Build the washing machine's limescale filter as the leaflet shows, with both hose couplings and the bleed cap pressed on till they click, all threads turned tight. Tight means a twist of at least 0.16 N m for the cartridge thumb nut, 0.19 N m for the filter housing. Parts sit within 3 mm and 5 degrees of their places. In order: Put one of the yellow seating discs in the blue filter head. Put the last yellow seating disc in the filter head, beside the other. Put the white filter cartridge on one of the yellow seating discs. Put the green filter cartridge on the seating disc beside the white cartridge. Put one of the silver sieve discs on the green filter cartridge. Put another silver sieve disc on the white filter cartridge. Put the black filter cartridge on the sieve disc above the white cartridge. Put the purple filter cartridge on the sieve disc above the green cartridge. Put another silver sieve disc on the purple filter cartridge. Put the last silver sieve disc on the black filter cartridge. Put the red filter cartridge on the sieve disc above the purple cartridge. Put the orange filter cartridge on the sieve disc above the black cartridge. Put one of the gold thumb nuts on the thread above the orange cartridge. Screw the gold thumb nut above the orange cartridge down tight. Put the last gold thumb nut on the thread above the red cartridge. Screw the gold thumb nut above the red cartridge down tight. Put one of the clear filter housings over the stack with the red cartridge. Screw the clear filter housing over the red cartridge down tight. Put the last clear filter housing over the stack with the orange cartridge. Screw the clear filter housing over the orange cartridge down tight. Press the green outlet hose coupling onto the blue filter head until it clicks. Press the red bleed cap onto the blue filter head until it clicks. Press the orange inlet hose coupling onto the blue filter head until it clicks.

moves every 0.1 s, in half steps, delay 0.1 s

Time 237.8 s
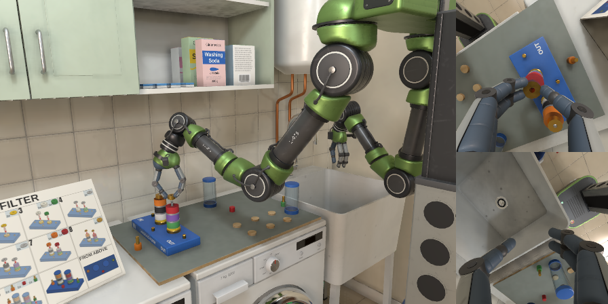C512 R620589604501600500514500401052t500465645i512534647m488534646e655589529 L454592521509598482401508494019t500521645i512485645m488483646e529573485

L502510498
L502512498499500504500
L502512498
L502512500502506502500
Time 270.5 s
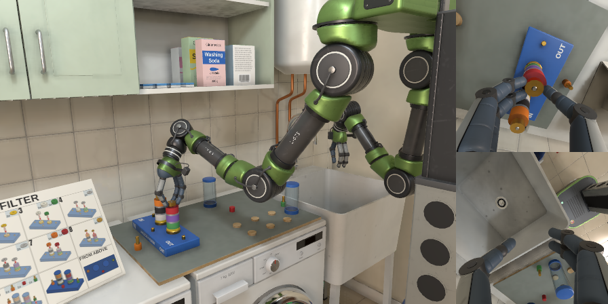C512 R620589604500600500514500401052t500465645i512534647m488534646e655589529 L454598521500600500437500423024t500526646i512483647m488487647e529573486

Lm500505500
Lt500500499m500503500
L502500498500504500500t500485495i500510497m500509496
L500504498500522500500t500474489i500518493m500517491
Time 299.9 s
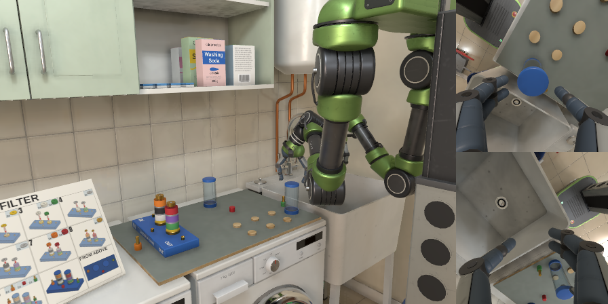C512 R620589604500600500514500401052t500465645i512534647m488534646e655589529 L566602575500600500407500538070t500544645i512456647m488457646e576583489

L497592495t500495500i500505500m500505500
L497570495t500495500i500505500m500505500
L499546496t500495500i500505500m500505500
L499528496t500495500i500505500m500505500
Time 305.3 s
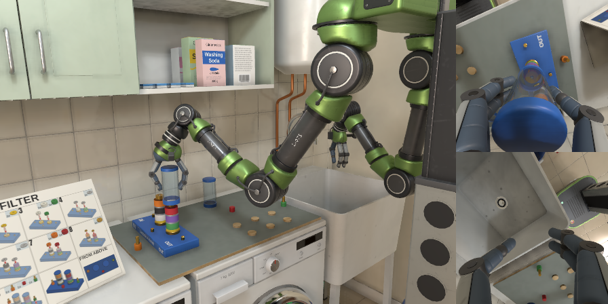C512 R620589604501600500514500401052t500465645i512534647m488534646e655589529 L453586519500600500403500478049t500533645i512467647m488466646e531576481

L502576498
L502594498
L502598498
L502590498
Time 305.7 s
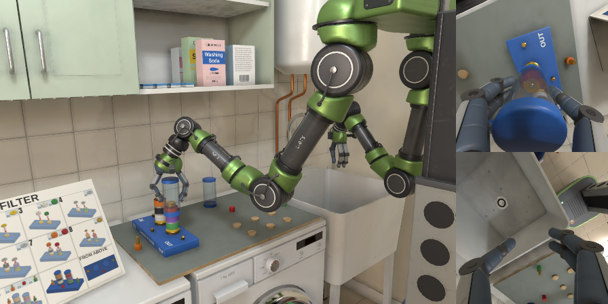C512 R620589604501600500514500401052t500465645i512534647m488534646e655589529 L453600519500600500403500478049t500533645i512467647m488466646e535579478

L502568498
L502548498
L502530498500504500500
L502518498500510500500
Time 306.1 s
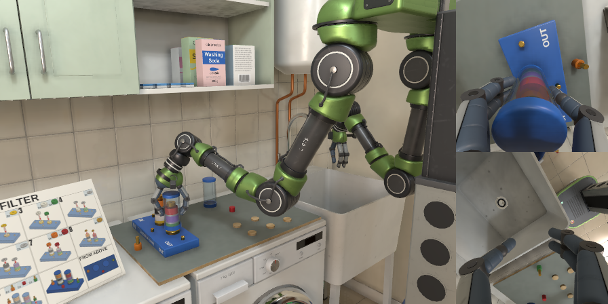C512 R620589604501600500514500401052t500465645i512534647m488534646e655589529 L453608519500600500402500478049t500533645i512467647m488466646e538580477

L502512500500522500500
L502508500500532500500
L502504498500542500500
L502504498502546502500
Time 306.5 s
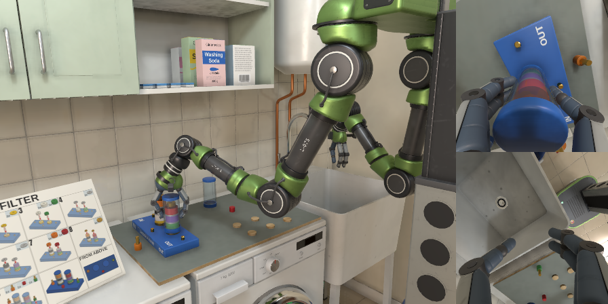C512 R620589604500600500514500401052t500465645i512534647m488534646e655589529 L453609519500600500400500494049t500533645i512467646m488467646e539581475

L502504498502536502500
hold
L502504500500510500500
hold
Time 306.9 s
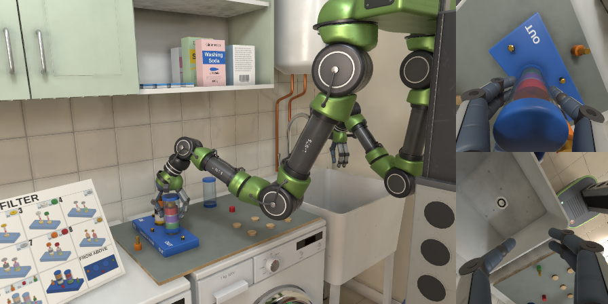C512 R620589604500600500514500401052t500465645i512534647m488534646e655589529 L453609519500600500400500507049t500533645i512467646m488467646e540582474

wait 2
Lt500483497i500513498m500513498
L502500498t500494499i500505499m500504499
L504484499t500501500i500499500m500499500
L502466498t500502500i500498500m500498500
L502438498t500503500i500497500m500497500
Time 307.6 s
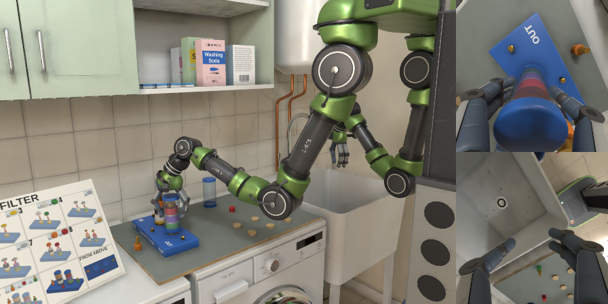C512 R620589604501600500514500401052t500465645i512534647m488534646e655589529 L453608519500600500400500507053t500536645i512466647m488465646e540582474

L504418499500500502500t500503500i500496500m500496500
L510422500501500516500t500507500i500492500m500493500
L516440501502500531500i500494500m500495500
L518470502502500543500
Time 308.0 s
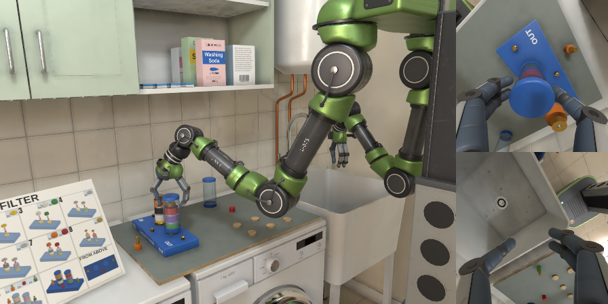C512 R620589604501600500514500401052t500465645i512534647m488534646e655589529 L454596519491600501401491507066t500542645i512459647m488459646e539581475

L518492500503500547500
L515502499501500535500
L509502498502500523500
L504500499
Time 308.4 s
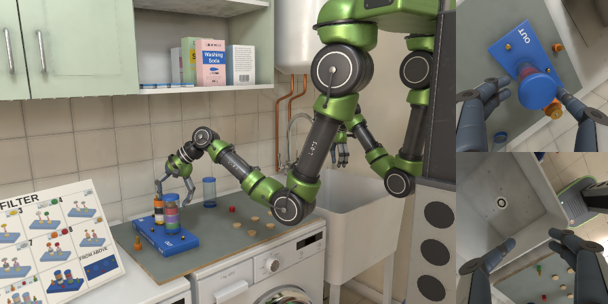C512 R620589604501600500514500401052t500465645i512534647m488534646e655589529 L455596519474597502404474507068t500544645i512458646m488459646e549585471

hold
Lt500498501
hold
hold
L516498522t500498500
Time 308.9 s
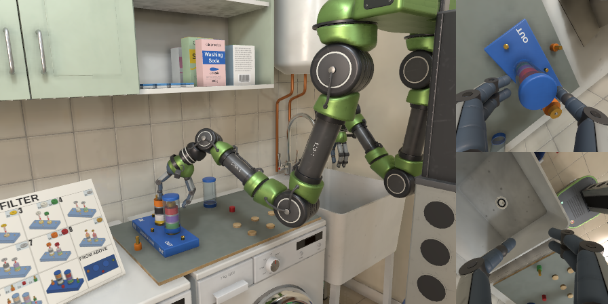C512 R620589604501600500514500401052t500465645i512534647m488534646e655589529 L455596519472596502404472507068t500544646i512458646m488459646e550586470

L530500543
L553500553t500497500
L571498544
L582498518t500494500
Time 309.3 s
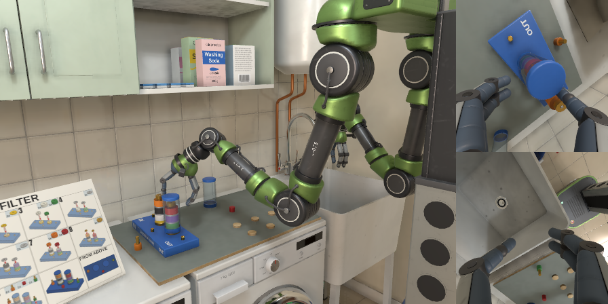C512 R620589604501600500514500401052t500465645i512534647m488534646e655589529 L461596526472596502404472507071t500547646i512458646m488459646e552586472

L584498486t500493499
L572500455t500493499
L552500433
L520500418
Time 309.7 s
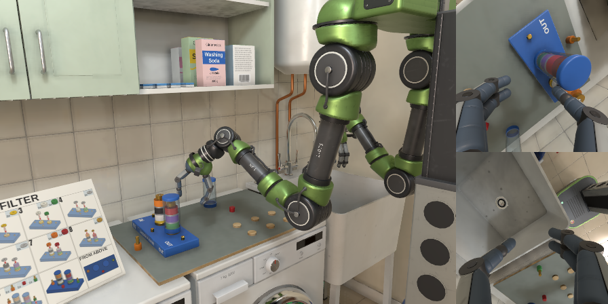C512 R620589604500600500514500401052t500465645i512534647m488534646e655589529 L472596522472596502404472507064t500540645i512458646m488459646e559588466

L490502418
L460500433t500503500
L438500451
L426500481t500507501
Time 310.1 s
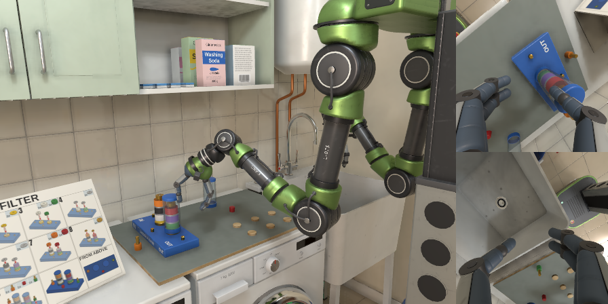C512 R620589604500600500514500401052t500465645i512534647m488534646e655589529 L469596511473596502404472507060t500536644i512458646m488459646e561589462

L420500511t500510501
L430500543500502500500t500511501
L447500571t500511501
L481498586
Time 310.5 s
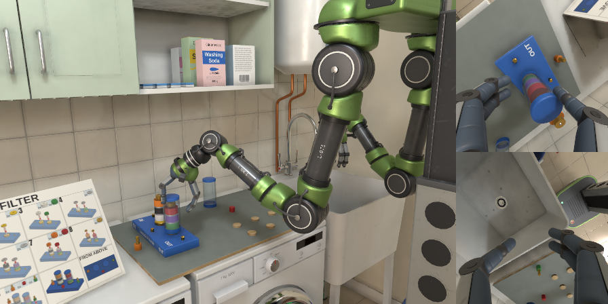C512 R620589603501600500514500401052t500465645i512534647m488534646e655589529 L457597514473596502404473506072t500547646i512458646m488459646e553587467

L514496584t500501500
L546494568t500499500
L566496546t500497500
L578498515t500496500
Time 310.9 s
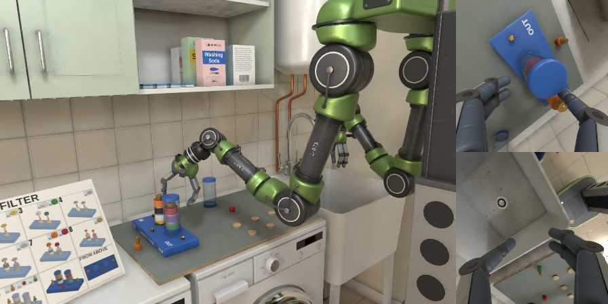C512 R620589604501600500514500401052t500465645i512534647m488534646e655589529 L461597526473596502404472507074t500550646i512458646m488459646e552586472

L580500487t500494500
L567500458t500493499
L550500432t500493499
L521502416t500495499
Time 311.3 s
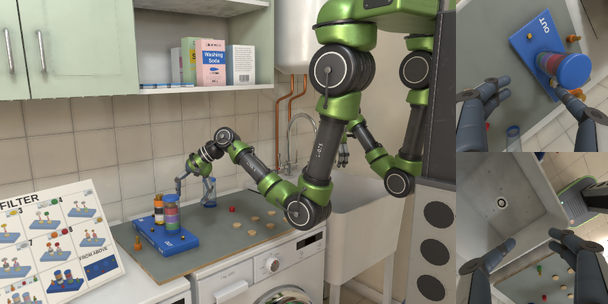C512 R620589604500600500514500401052t500465645i512534647m488534646e655589529 L472596523472596502404472508067t500542645i512458646m488459646e559588466

L491502413t500498500
L459502429
L436500451t500502501
L424500481
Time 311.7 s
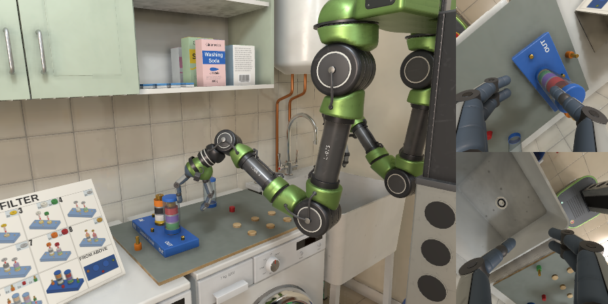C512 R620589603500600500514500401052t500465645i512534647m488534646e655589529 L469597511473596502404473507060t500536645i512458646m488459646e561589462

L420502511t500508501
L430502543t500510501
L446502565t500510501
L469500563t500506500
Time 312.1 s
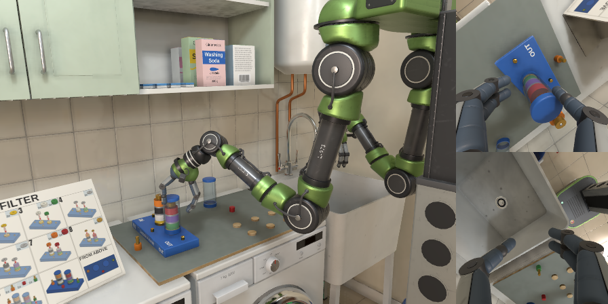C512 R620589603501600500514500401052t500465645i512534647m488534646e655589529 L457597513473596502404473506070t500546646i512458646m488459646e553587467

hold
Lt500499500
Lt500497500
Lt500496500
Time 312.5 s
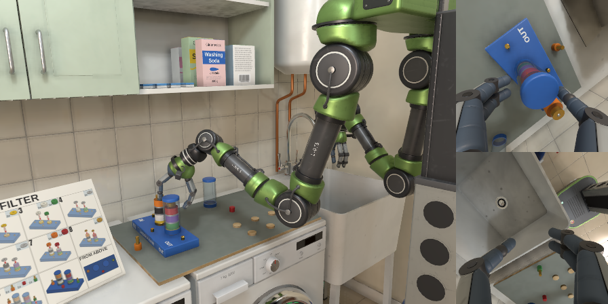C512 R620589604500600500514500401052t500465645i512534647m488534646e655589529 L456597519473596502404473507071t500547646i512458646m488459646e551586470

Lt500496500
L502498502t500495500
L512498523t500495500
L524498541
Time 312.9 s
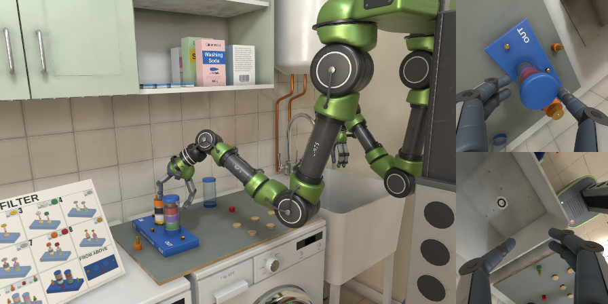C512 R620589604501600500514500401052t500465645i512534647m488534646e655589529 L456597520473596502404473507070t500545646i512458646m488459646e550586470

L545498550t500495499
L563500545
L575498521t500493499
L582498496t500492500
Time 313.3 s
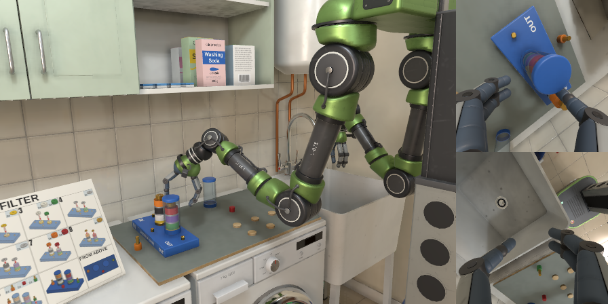C512 R620589604501600500514500401052t500465645i512534647m488534646e655589529 L463598527473596502404473508069t500545645i512458646m488459646e553586471

L574498468
L558500444
L532500429
L505500423t500501500
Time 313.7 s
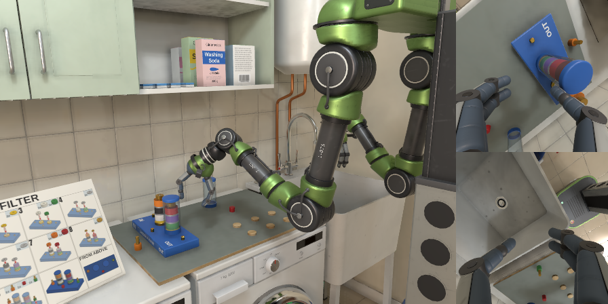C512 R620589604500600500514500401052t500465645i512534647m488534646e655589529 L473597520472596502404472507063t500539645i512458646m488459646e560588465

L477500430t500504500
L457500441
L438498463t500506500
L425500485t500508501
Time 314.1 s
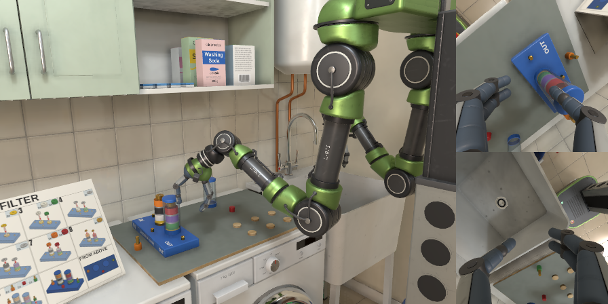C512 R620589604500600500514500401052t500465645i512534647m488534646e655589529 L468598511473596502404473507061t500537645i512458646m488459646e561589462

L423500518t500510501
L432500546t500511501
L454498568t500509500
L482496582
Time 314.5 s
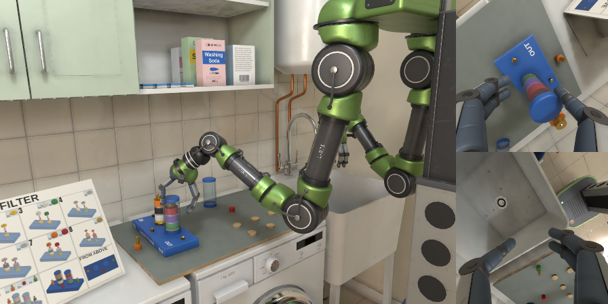C512 R620589603501600500514500401052t500465645i512534647m488534646e655589529 L457598514473596502404473506072t500548646i512458646m488459646e553587467

L513496578
L539496569t500498500
L560498546t500496500
L571498524t500495500
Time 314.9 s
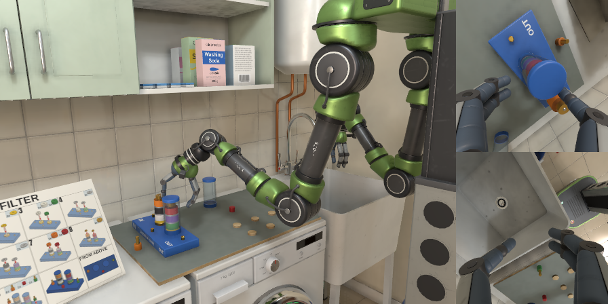C512 R620589604501600500514500401052t500465645i512534647m488534646e655589529 L461598525473596502404473507074t500550645i512458646m488459646e552586471

L574500496t500494500
L571500471t500493500
L557500446t500492500
L537500428500496498500
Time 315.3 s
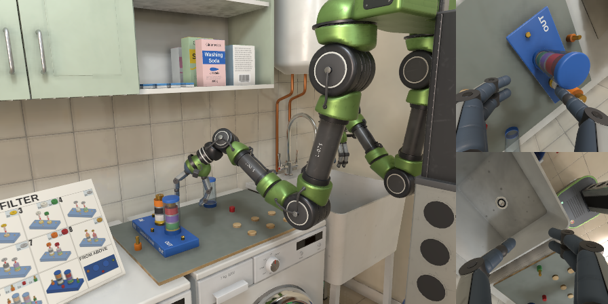C512 R620589604500600500514500401052t500465645i512534647m488534646e655589529 L472598523472596502404472508066t500542645i512458646m488459646e559588467

L510498418500490492500t500496500
L486492426499482484500t500499500
L461490441500476478500t500502500
L440488462501474476500t500503500
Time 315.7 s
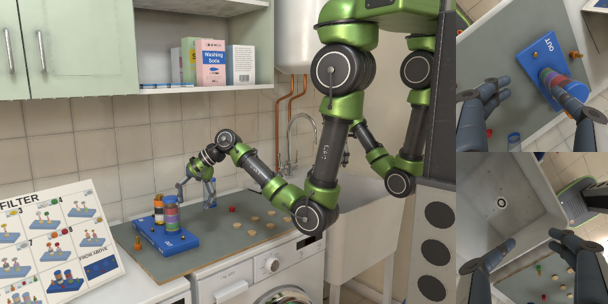C512 R620589603500600500514500401052t500465645i512534647m488534646e655589529 L471597513478598501402478501064t500540645i512458646m488459646e559588464

L425486485501474474500
L417486508501474474500t500504500
L419484537503472474500t500505500
L428486557505474476500
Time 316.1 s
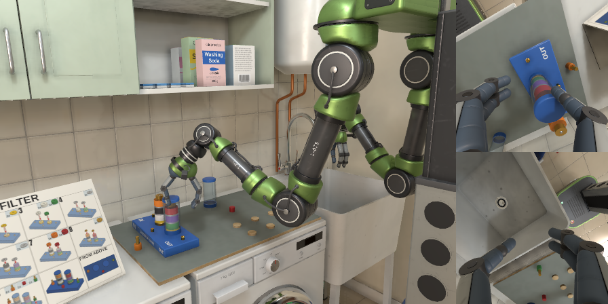C512 R620589604500600500514500401052t500465645i512534647m488534646e655589529 L460596512492600499401492487066t500542645i512458646m488459646e544583473

L451488554503480482500t500504500
Lt500501500
Lt500499500
hold
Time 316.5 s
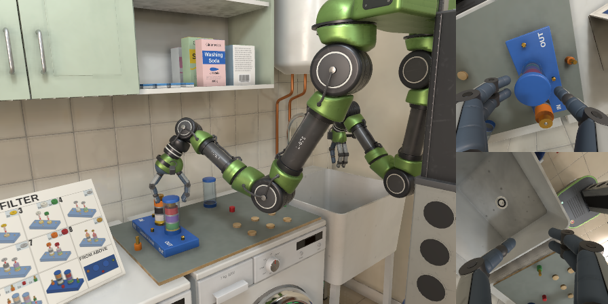C512 R620589604501600500514500401052t500465645i512534647m488534646e655589529 L454595519500600500402500479069t500545645i512458646m488459646e535578479

Lt500498500
hold
hold
hold
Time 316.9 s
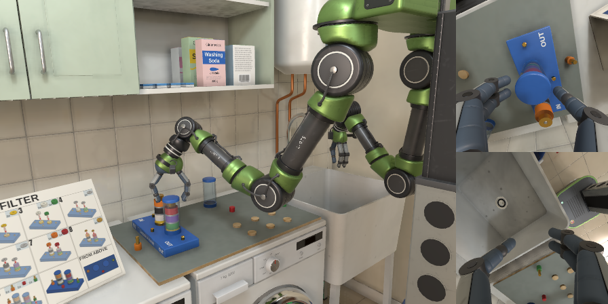C512 R620589604501600500514500401052t500465645i512534647m488534646e655589529 L454594519500600500402500478068t500543645i512458646m488459646e534578479

hold
L502500498500484500500t500496500i500504500m500504500
L502502498500468500500t500495500i500505500m500505500
L502502498500454500500t500495500i500505500
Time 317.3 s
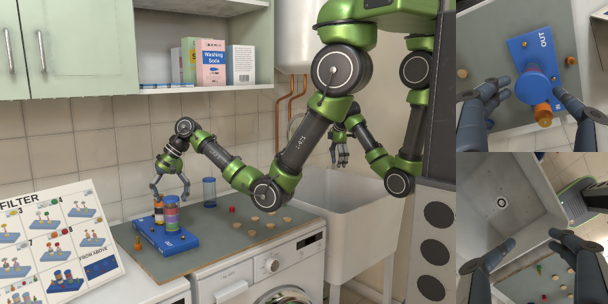C512 R620589604501600500514500401052t500465645i512534647m488534646e655589529 L454595519500600500405500470061t500540645i512461647m488462646e534578480

L502500498500450500500t500495500i500505500m500505500
L500498498500462500500t500495500i500505500m500505500
Lt500499500i500505500
Lt500501500i500505500m500504500
